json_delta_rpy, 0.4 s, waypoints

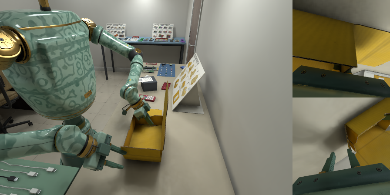R 429 -265 944, 63 35 -69, -9 92 38, 38. L 469 47 871, 53 5 -84, -12 99 -1, 2. Base. Camera 611 -590 1416, -22 83 -51, 97 25 -1

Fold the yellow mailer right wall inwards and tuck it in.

{"right": {"position": {"x": 51.7, "y": 53.4, "z": 15.5}, "rotation": {"roll": 2.2, "pitch": 3.4, "yaw": 1.7}, "grip": 0.56}, "left": {"position": {"x": -0.2, "y": 0.2, "z": -4.3}, "rotation": {"roll": 0.5, "pitch": -0.5, "yaw": -0.7}, "grip": 0.00}}
